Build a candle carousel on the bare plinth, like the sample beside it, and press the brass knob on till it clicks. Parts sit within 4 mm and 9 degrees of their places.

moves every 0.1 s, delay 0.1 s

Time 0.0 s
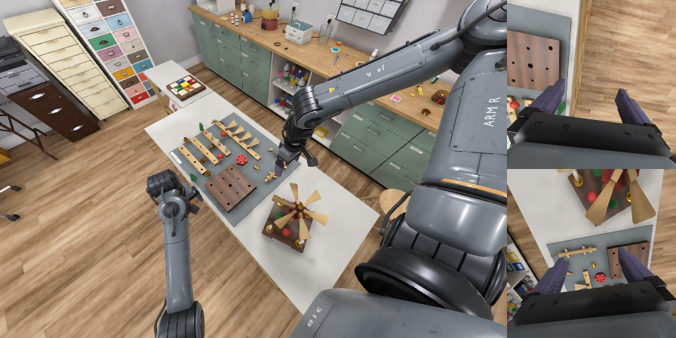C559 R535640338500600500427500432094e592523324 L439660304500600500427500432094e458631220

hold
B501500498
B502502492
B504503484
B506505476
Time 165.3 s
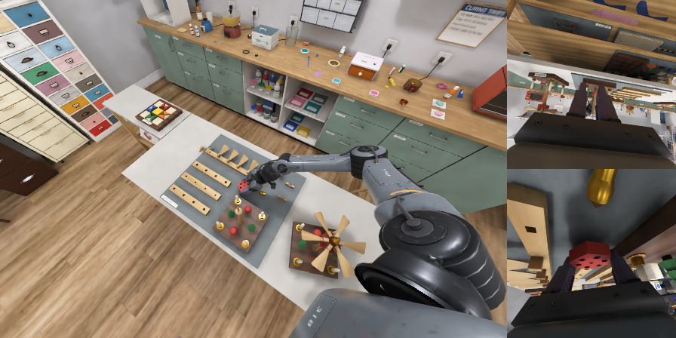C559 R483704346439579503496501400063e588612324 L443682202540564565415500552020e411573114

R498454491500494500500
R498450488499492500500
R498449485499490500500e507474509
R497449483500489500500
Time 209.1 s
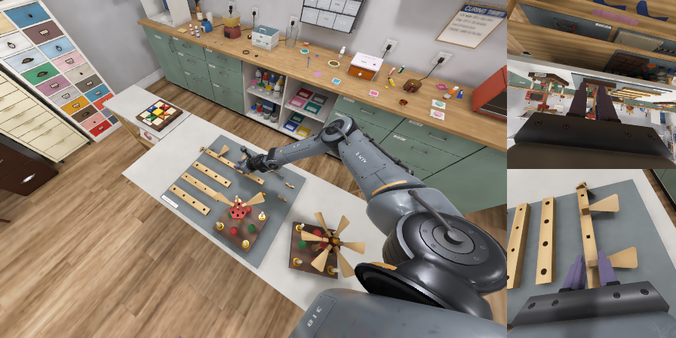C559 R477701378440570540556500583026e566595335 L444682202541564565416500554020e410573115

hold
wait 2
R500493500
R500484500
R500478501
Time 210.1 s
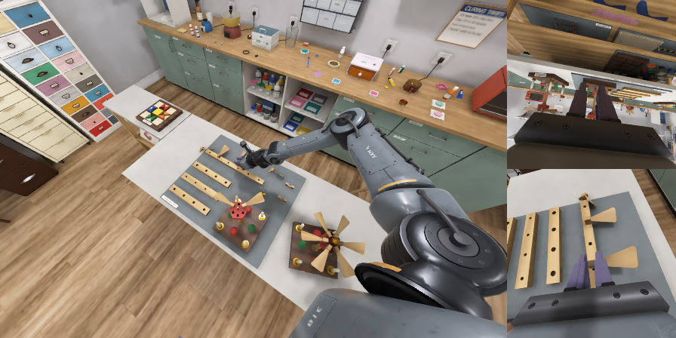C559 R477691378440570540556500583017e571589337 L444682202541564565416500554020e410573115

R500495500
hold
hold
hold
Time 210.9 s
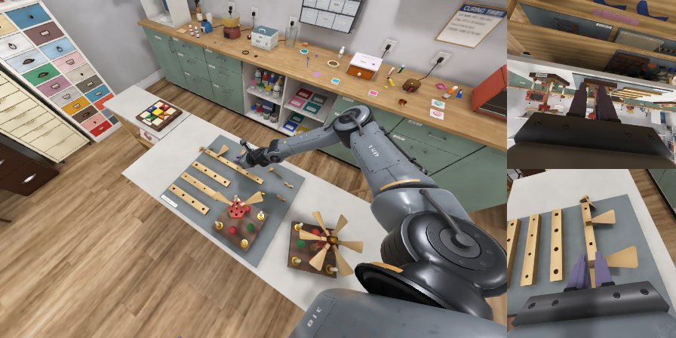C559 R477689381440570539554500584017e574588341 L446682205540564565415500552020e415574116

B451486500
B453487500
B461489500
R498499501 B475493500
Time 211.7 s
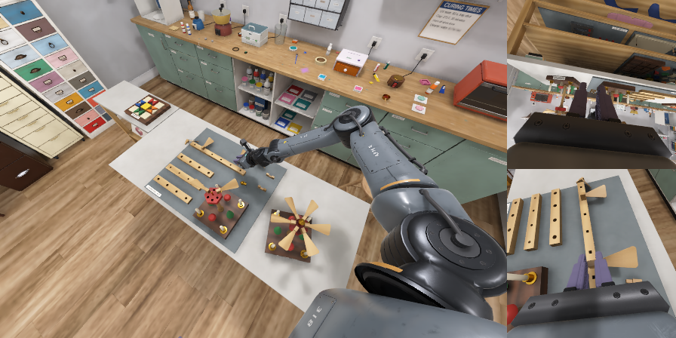C559 R476688378440570539554500584017e573587338 L445682202540564565415500552020e414573114

hold
hold
R499498500
R499489497500499500500
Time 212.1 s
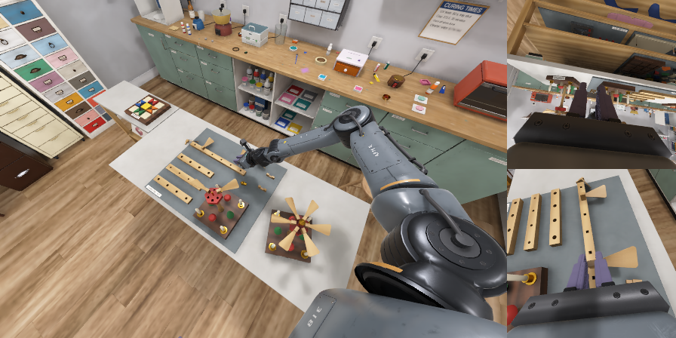C559 R477689378440570539554500584017e573587338 L446682202540564565415500552020e414573114

R498478494500498500500
R497465490500496500500
R495456485500494500500
R493452481500494500500
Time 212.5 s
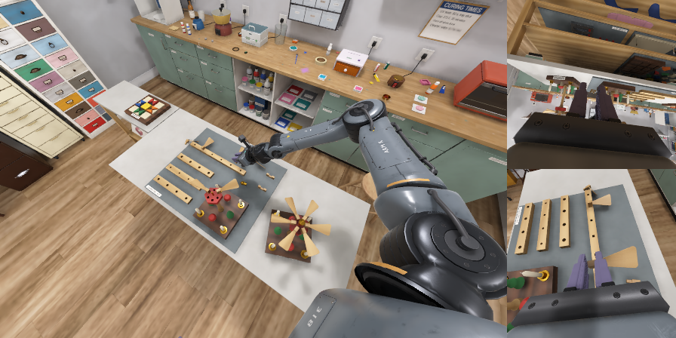C559 R476677374438570536551500586017e577582339 L446682202540564565415500552020e414573114

R491452477500493500500
R490455472500492500500e512477500
R489457468500492500500
R488461464499491500500
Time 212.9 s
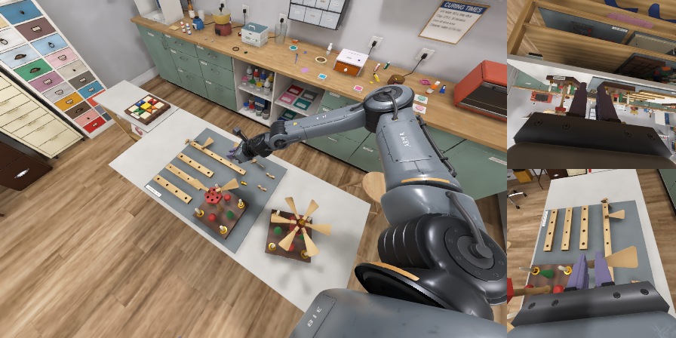C560 R472655361434569530541500591017e585572336 L446681200540564565415500552020e414573112

R486465460499491500500
R485472456500490500500
R483477452500489500500
R483484450500488500500
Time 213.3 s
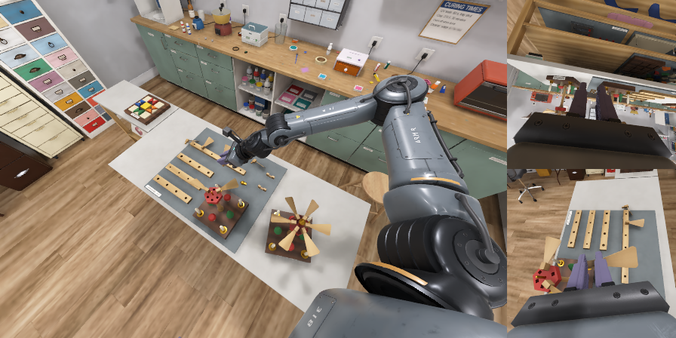C560 R466640342431569520527500596017e586566336 L446681200540564565415500552020e414572112

R483489450500487500500e482493504
R486499456500487500500
R489507465500489500500
R494514480500493500500
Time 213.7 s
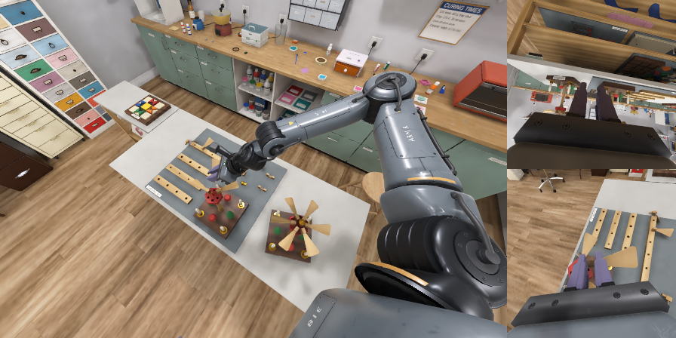C559 R460638326428569508511500599017e579565340 L446682202540564565415500552020e414574114

R498516494
R500513500
R500507500
hold
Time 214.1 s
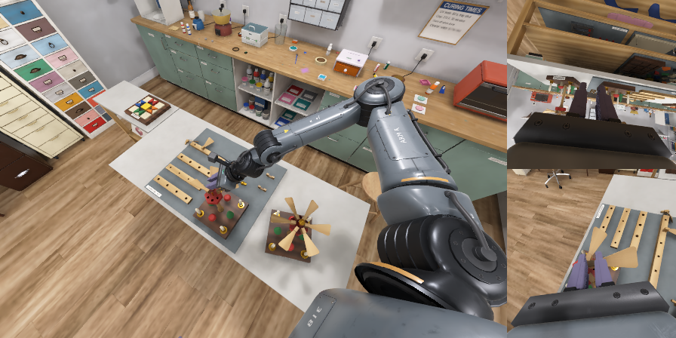C559 R458645321428569503504500600017e576568340 L446682202540564565415500552020e414574114

hold
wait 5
R500502501499500500500
R501504501
R501505501499500500500
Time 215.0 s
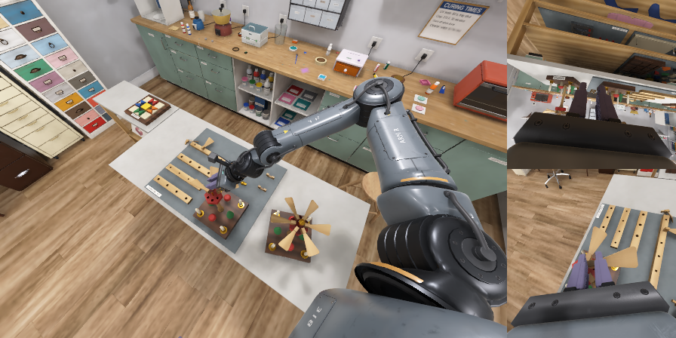C559 R458645321428569503505500600017e575568340 L446682202540564565415500552020e414574114

R501505501499500500500
R501504501
R500504500
R499504500
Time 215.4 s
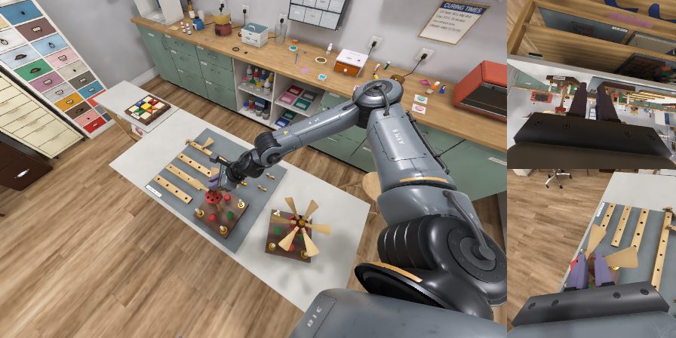C559 R459647322428569502505501600017e576570340 L446682202540564565415500552020e414574114

R499503500
R500503500
R500505500
R500506500
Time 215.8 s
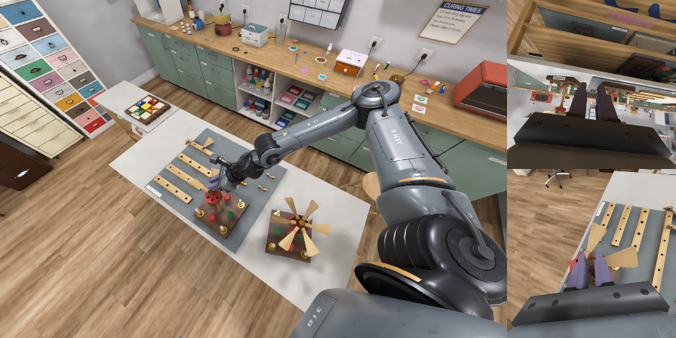C559 R458649322428569502505501600017e575570340 L446682202540564565415500552020e414574114

R500506500
R501505500
R500504500
R500503500
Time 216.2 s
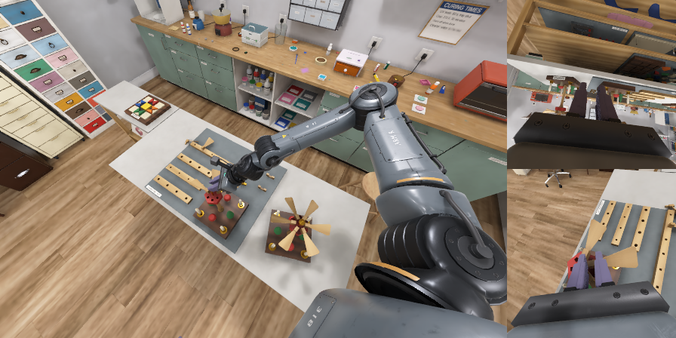C559 R458651321428569502504501600017e575572340 L446682202540564565415500552020e414574114

hold
hold
R500500500500500500500
hold
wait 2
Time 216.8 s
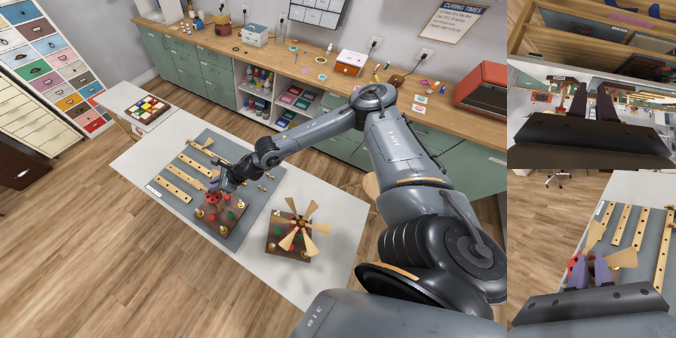C559 R458651322428569503505501600017e575572340 L446682202540564565415500552020e414574114

R500500499500500500510
R500500499500500500506
hold
hold
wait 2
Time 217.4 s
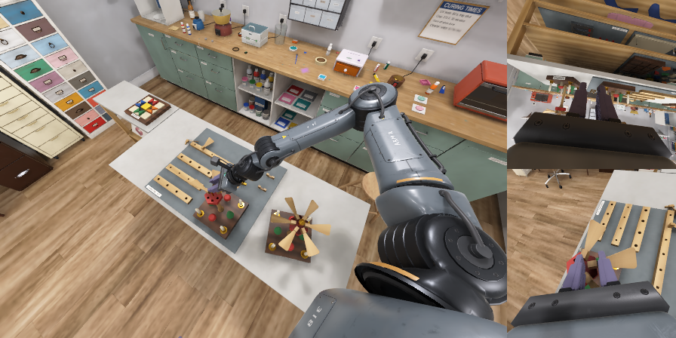C559 R458651322428569503505501600023e575572340 L446682202540564565415500552020e414574114

R501499500
R505494500
R510486500
R516474500
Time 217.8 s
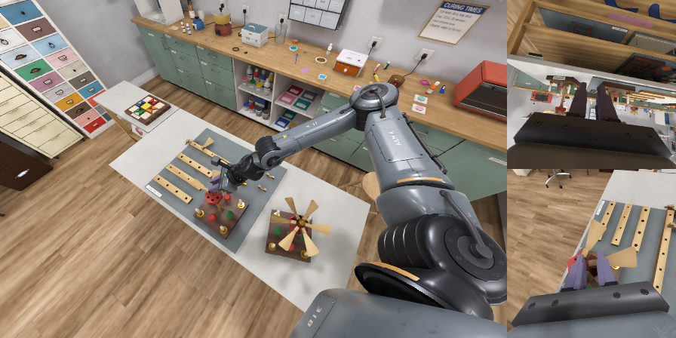C559 R459650321428569502505501600023e576571340 L446682202540564565415500552020e414574114

R518466501499501500500
R505472507498506503500
R487481514496511507492
R482484523499513509500
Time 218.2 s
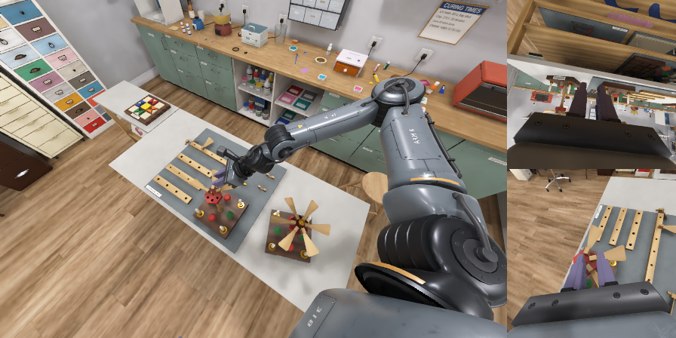C559 R464638323426568504509503600023e585567339 L446682202540564565415500552020e414574114

R485483533505513511500e500501501
R487486541508512512500
R487489545508512512500
R487493544507512511500
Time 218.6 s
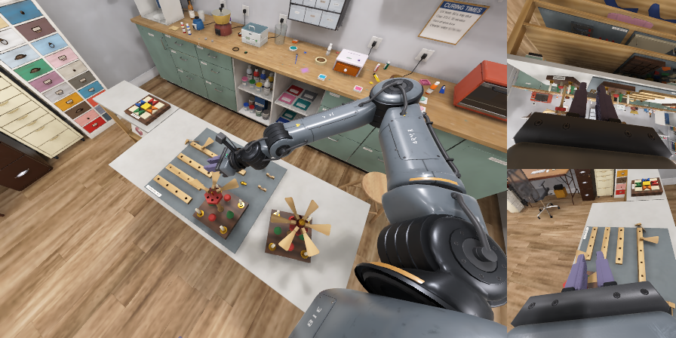C559 R458632334420557519525502597020e584568339 L446682202540564565415500552020e414573114

R491495539507512510500
R508499529507511502500
R527503519506510493500
R541507515504509487500
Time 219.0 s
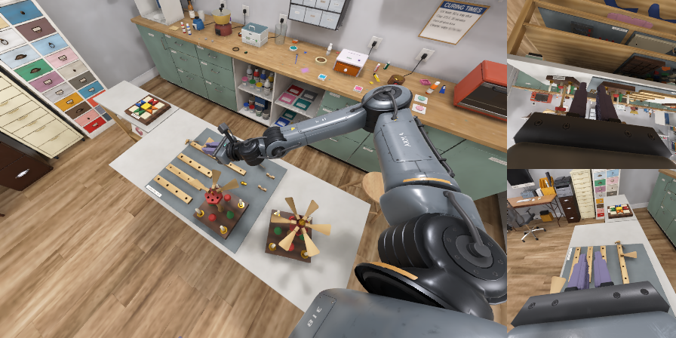C559 R455629353419543541543495590015e584572339 L446682202540564565415500552020e414573114

R548513515503509485500e522491494
R550519515503509486500e521492494
R549525514503508487500e520498493
R545531512502507488500
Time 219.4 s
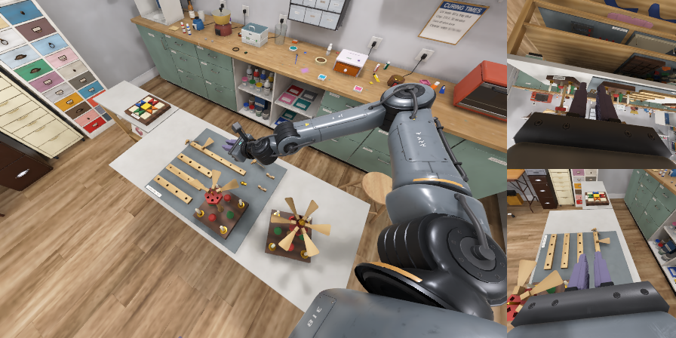C559 R475635360436554554553481583015e593569336 L446682202540564565415500552020e414574114

R541536511502506488500
R537540511502506489500
R533543510502506491500
R529546508501505492500
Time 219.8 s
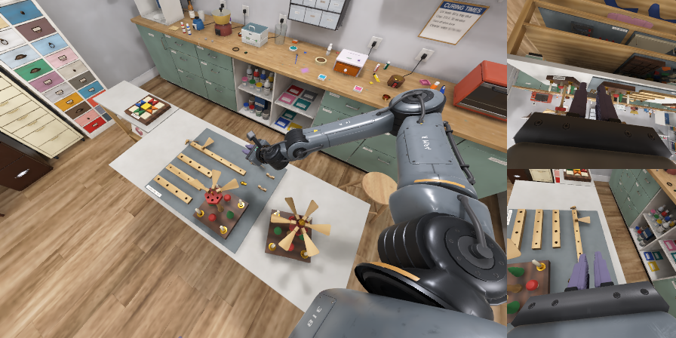C559 R492648365450562561556469577015e599572334 L446682202540564565415500552020e414574114

R525548506501504492500
R522549506502504493500
R519549505502504494500
R516548504501503494500
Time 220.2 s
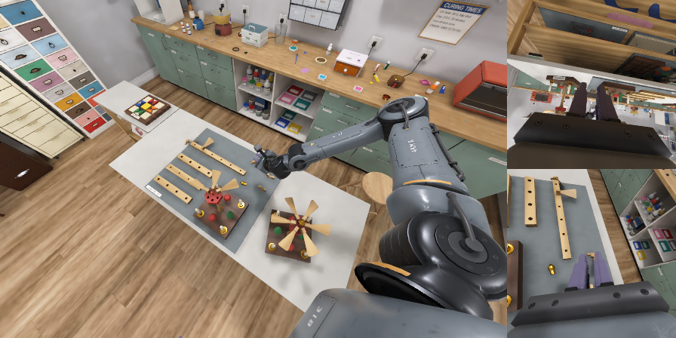C559 R504668368462566565557461572015e596578335 L446682202540564565415500552020e414574114

R513544503501503495500
R509534502501503496500
R506523501
R503513501500501499500
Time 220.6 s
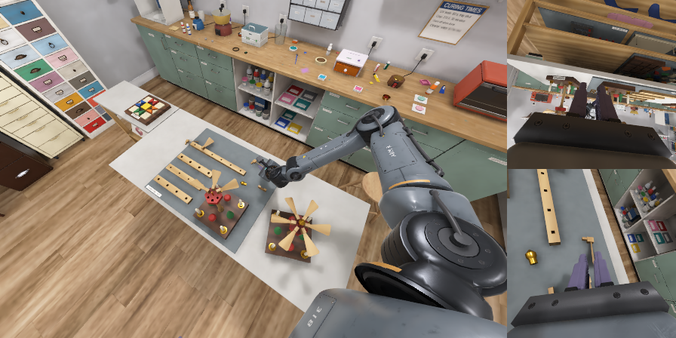C559 R511690370472567569557454568015e587586336 L446682202540564565415500552020e414574114

R502506501
R501502500
hold
hold
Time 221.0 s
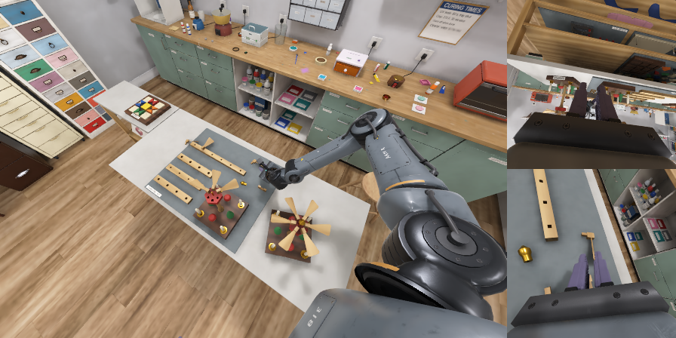C559 R512694370473567569557454568015e586588336 L446682202540564565415500552020e414574114

R500500500
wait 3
R499506506
R498513512500500499500
R497519515
R497521517
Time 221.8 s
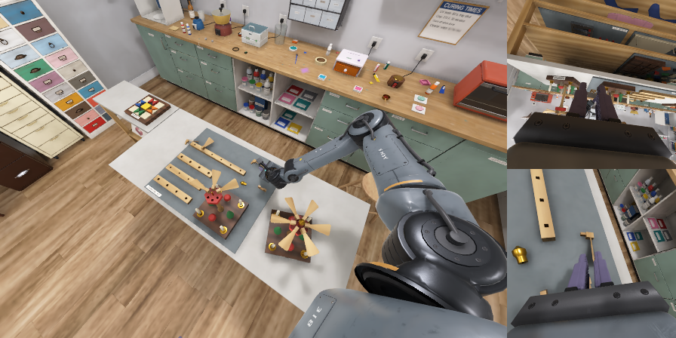C559 R512697373474568569557453568015e583589336 L446682202540564565415500552020e414574114

R498520516500499500500
R498517514
R499514511
R499510508
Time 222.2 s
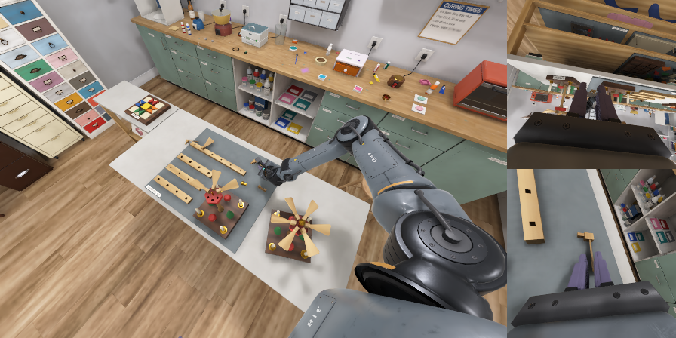C559 R511706380473568569556453568015e578595336 L446682202540564565415500552020e414574114

R500506505
R500503502
R500501501
hold
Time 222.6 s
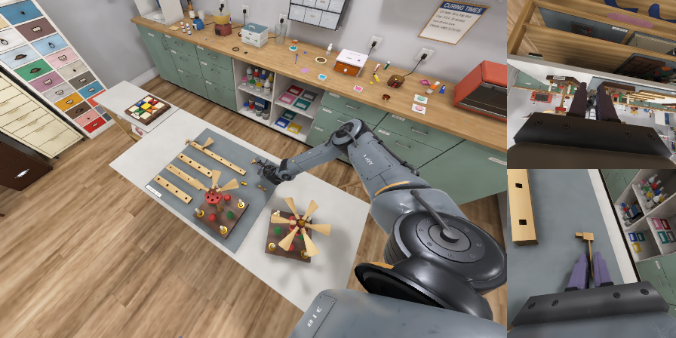C559 R510709382473568569556453568015e575597335 L446682202540564565415500552020e414574114

R500500500500500500485
hold
hold
hold
hold
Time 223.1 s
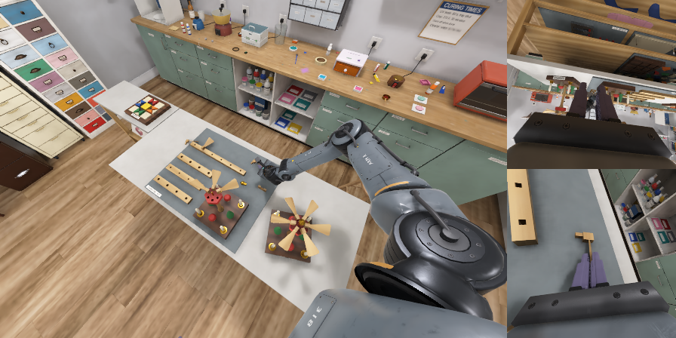C559 R510709382473567569556453568006e575597335 L446682202540564565415500552020e414574114

hold
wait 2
R500490500 L499496504502503502500
R500479500 L497490508504506505513
R500467501 L496485513506509507500
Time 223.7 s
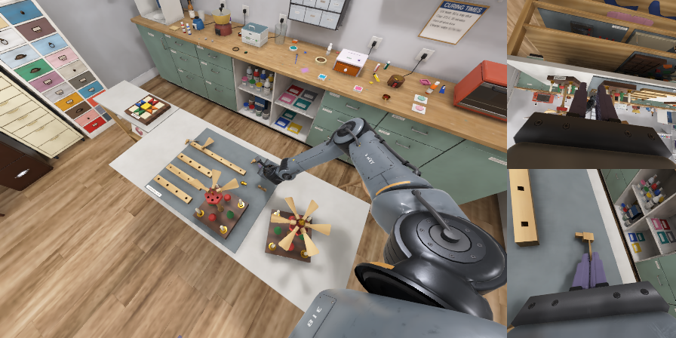C559 R510706382473567569556453568005e576596335 L446681203541564565417497555020e414573114

R500459500500500499500 L495483516507511509500
R498452500503497497500 L494482518508512510500
R497448498506494495500 L493482520508513510500
R494447495508492494500 L493483522508513510500
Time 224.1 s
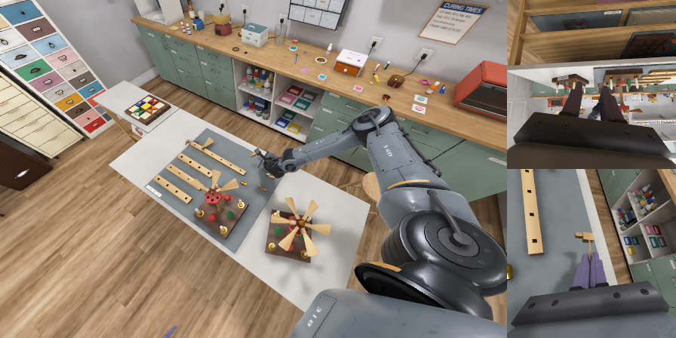C559 R510687382473566570552449568005e585586336 L443673210543562565429480567033e413571114

R491447492510490493500 L493485524509513511500
R488450488511489492500 L492486524509513511500
R485453484512488491500e507484499 L491487525508512510500
R481457480512488491500e500485501 L491488526508512510500
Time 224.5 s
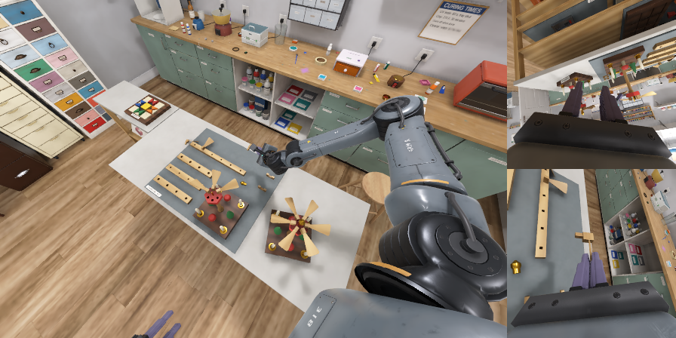C559 R506664377469558575535434566005e594577335 L440667220546561564448460575033e413576115

R478460477511489492500 L491489527508513510500
R475464474511489492500 L491490528508513510500
R473468472511489491500 L490491528509513511500
R471472469511488491500 L491492528509513511500
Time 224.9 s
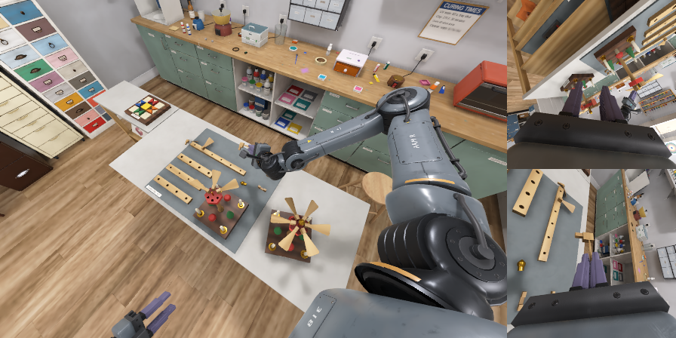C559 R496647367462550578514420558005e593572336 L436662233549561563471444577033e412588119

R469475466511488492500 L491492529508513510500
R468479465511489492500 L490493529508512510500
R467482464512489492500 L490495529508512510500
R467486462511488491500 L490496528508513511500
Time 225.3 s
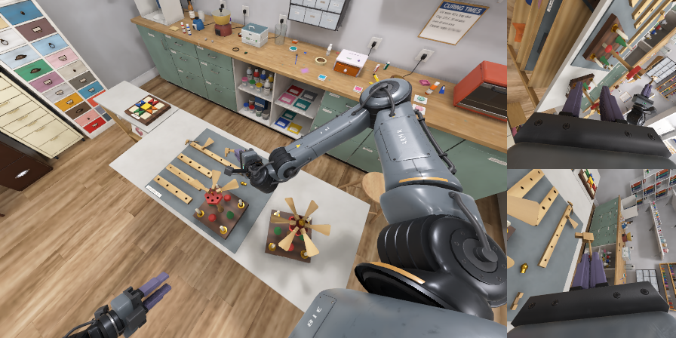C559 R484637353455542579496411546005e581569339 L432659244551560561493432573033e410599129

R466488462511488491500 L490495529508513511500
R467494462511489491500 L491496528508512510500
R466496462511489492500 L491497527508512510500
R467500462511488492500 L490498527508513511500
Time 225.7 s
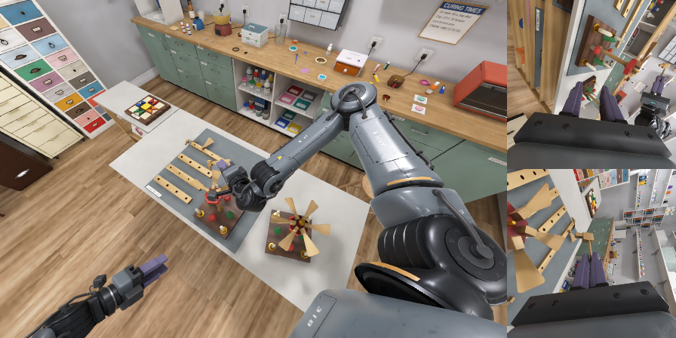C559 R467632334446535577475406525005e564572341 L427657258553561558520424561033e406606143

R468502463511488492500 L491498527509513511500
R468505465511489492500 L491498526509512510500
R470509465511489491500 L491499524508512510500
R472512467511488491500 L491499524508513511500
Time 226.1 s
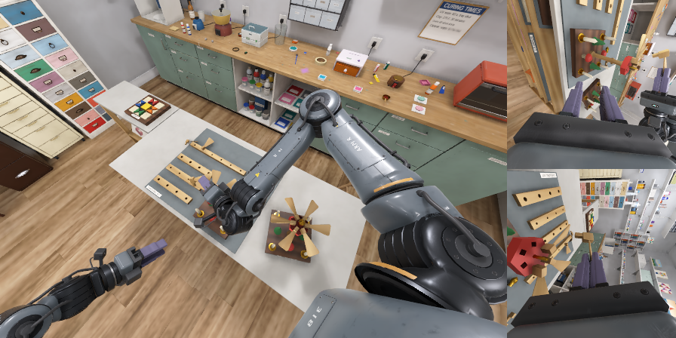C559 R453634318437529572461408503005e544575338 L423657269555562556544422545033e403608157

R474515470511488491500e461504484 L492499523508513511500
R476518473511488491500e462503482 L493500522508512511500
R479521474510489491500e464498481 L493500520508512510500
R482524478510489491500e463493479 L493500518508512510500
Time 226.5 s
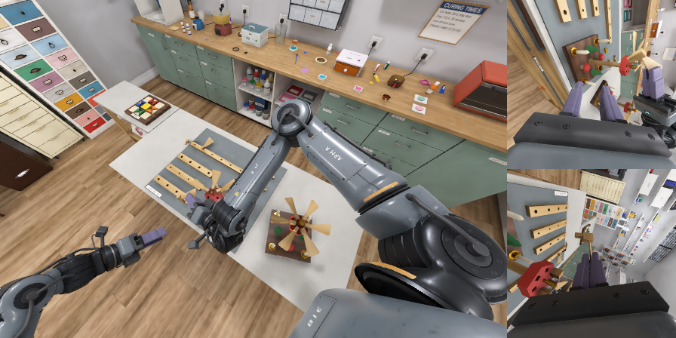C559 R442641305428527564450416479005e526577331 L420656280555565553563427525033e401606170

R485526482511488491500e462492474 L494500516508511509500
R489527486510489492500 L496500511506508507500
R492527490509491493500 L498500507503506505500
R496521494507493494500 L499500504502503503500
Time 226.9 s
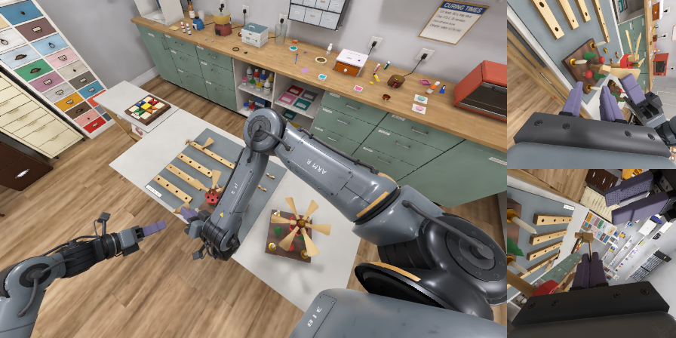C559 R436652298421526556446427458005e509573319 L417656285555566551574433507033e401604179

R498514497505495496500 L499500502501501501500
R499509499502497497500 L500501500
R499504499
hold
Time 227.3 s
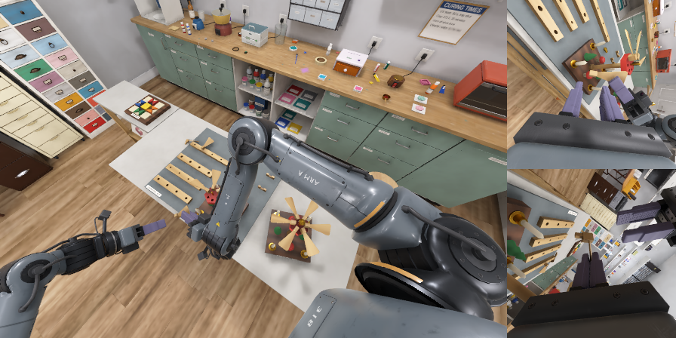C559 R435658296419527552445433449005e501570311 L417656286555566551575434505033e400603180

R501501500501500500500
hold
R500500499
hold
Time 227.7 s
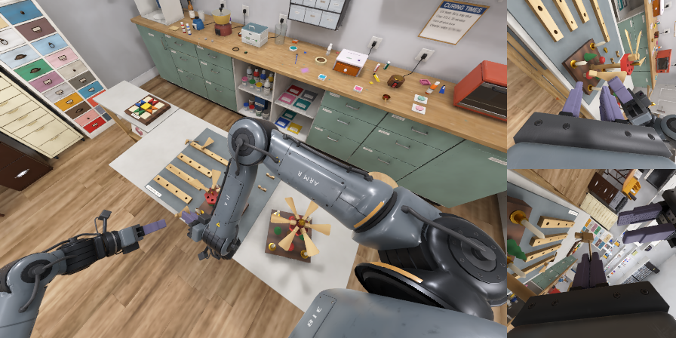C559 R435658296419527552445434449005e501571311 L417656286555566551575434505033e400603180

hold
hold
L505506506
L511513511501501501500
L514516514
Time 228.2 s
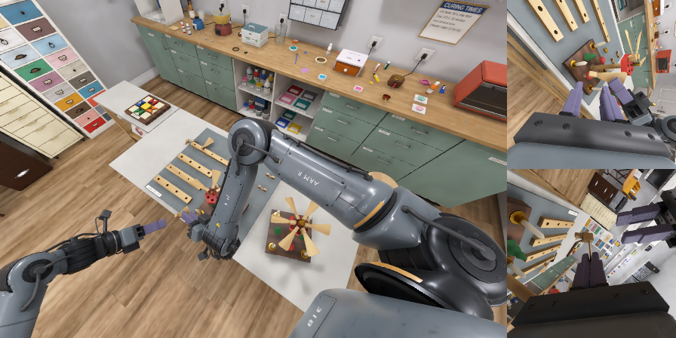C559 R435658296419527552445434449005e501571311 L418657287555567551575434505033e401603181

L513515513
L511513511
L509511508
L506507505
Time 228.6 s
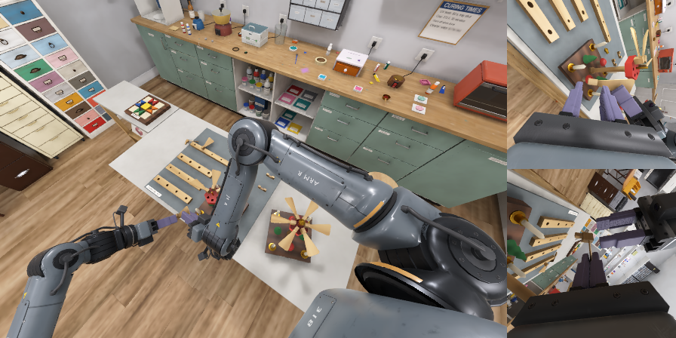C559 R435658296419527552445434449005e501571311 L424664293555566551576435504033e403607186

L503504503
hold
hold
L500500500500500500467
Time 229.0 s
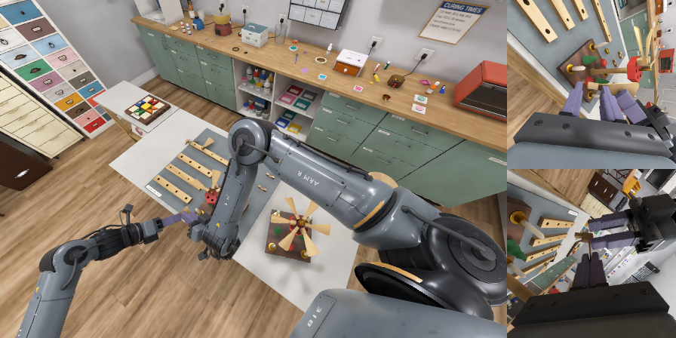C559 R435658296419527552445434449005e501571311 L425666295555566551576435504033e404608188

hold
hold
hold
hold
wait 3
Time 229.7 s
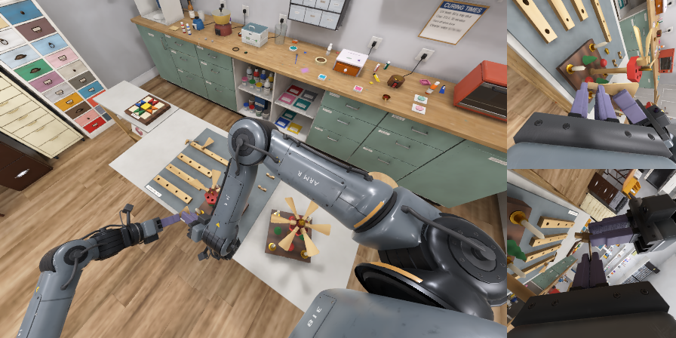C559 R435658296419527552445434449005e501571311 L426666295555566551576435504017e404608188

hold
hold
R500500500500500500513
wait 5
R505498497
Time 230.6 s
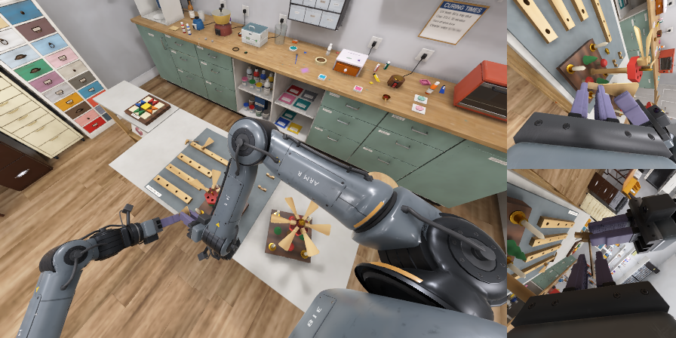C559 R435658296419527552445434449018e501571311 L425666295554566551576435504017e404608188

R514495491
R524493485
R532490480
R534488476498500500500
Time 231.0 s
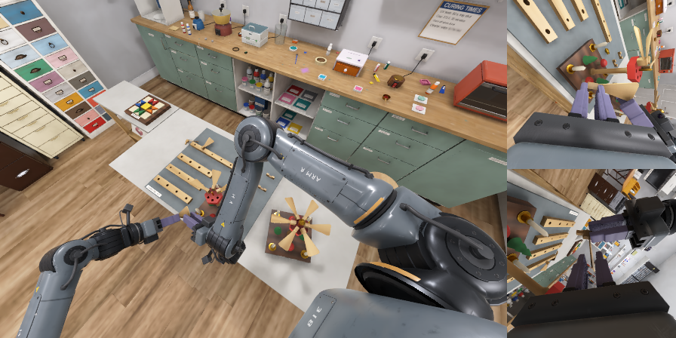C559 R441656292419527552445434449018e505574316 L425666295555566551576435504017e404608188

R532489474496501500500
R521492475492503501500
R505498478487504502500
R494502479483505502500 L501495500500501501500
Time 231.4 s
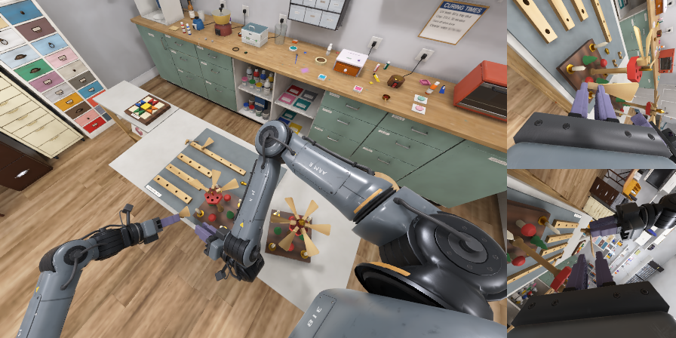C559 R454652282420531552444430455018e517587323 L426666295555566551576435504017e404608188

R489504477482505501500 L505486502501503504500
R489506475482505501500 L510477504502506507500
R489507473482505502500 L516470506502509510500
R489508473483505502500 L520469508502510512500
